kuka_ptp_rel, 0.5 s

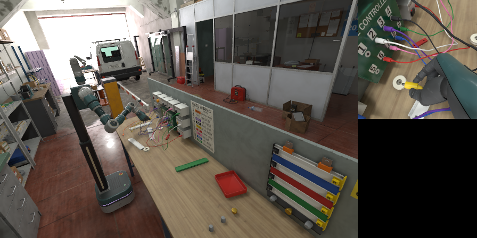R joints 19 38 -38 113 1 -92 145, 541 -212 1017, 64 23 -73, 5 -96 -26, 3, tips 15 34 125, 16 59 126, 7 44 64, -10 43 57, -21 42 52. Torso joints 886. Base. Camera 80 -1814 1763, 40 80 -44, 86 -49 -11

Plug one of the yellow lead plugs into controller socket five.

PTP_REL {A1 6.30, A2 -4.63, A3 -0.39, A4 -17.03, A5 3.57, A6 7.47, A7 -3.38}
GRIP(0.0)
SET_thumb({thumb_x 0.5, thumb_y 4.2, thumb_z -1.9})
SET_index({index_x 0.8, index_y -4.4, index_z -2.0})
SET_middle({middle_x 0.0, middle_y 1.0, middle_z -0.5})
SET_ring({ring_x 0.9, ring_y -0.4, ring_z 0.1})
SET_little({little_x 0.1, little_y 0.4, little_z -0.7})
SET_base({forward 0.3, left 0.0, turn_left -0.01})
